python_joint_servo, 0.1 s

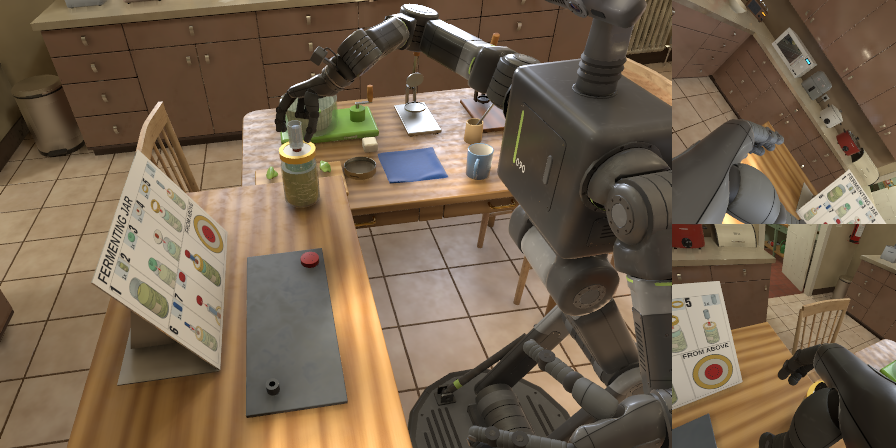R joints 105 69 -92 124 58 -84 113, 473 -304 1176, 35 28 -89, 65 -76 2, 62, tips 15 9 124, 24 85 125, 6 87 125, -10 40 66, -21 39 59. L joints -2 33 68 127 86 -85 74, 317 442 1239, 63 -77 -9, -75 -64 19, 96, tips 15 12 123, 21 -106 124, 4 -106 125, -13 -107 122, -28 -104 102. Torso joints 384. Base. Camera 521 725 1718, -10 -78 -62, -99 16 -5
right.servo_j([1.839, 1.212, -1.607, 2.167, 1.007, -1.469, 1.978])
right.gripper.move(0.062)
right.move_thumb(0.015, 0.009, 0.124)
right.move_index(0.024, 0.085, 0.125)
right.move_middle(0.006, 0.087, 0.125)
right.move_ring(-0.010, 0.040, 0.066)
right.move_little(-0.021, 0.039, 0.059)
left.servo_j([-0.036, 0.569, 1.187, 2.216, 1.504, -1.489, 1.291])
left.gripper.move(0.096)
left.move_thumb(0.015, 0.012, 0.123)
left.move_index(0.021, -0.106, 0.124)
left.move_middle(0.004, -0.106, 0.125)
left.move_ring(-0.013, -0.107, 0.122)
left.move_little(-0.028, -0.104, 0.102)
torso.move(0.384)
base.move(0.000, 0.000, 0.000)

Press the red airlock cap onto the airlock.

right.servo_j([1.817, 1.024, -1.623, 2.120, 1.043, -1.572, 1.938])
right.gripper.move(0.058)
right.move_thumb(0.015, 0.013, 0.124)
right.move_index(0.024, 0.082, 0.125)
right.move_middle(0.006, 0.084, 0.125)
right.move_ring(-0.011, 0.040, 0.066)
right.move_little(-0.020, 0.039, 0.059)
left.servo_j([-0.035, 0.569, 1.187, 2.215, 1.505, -1.489, 1.290])
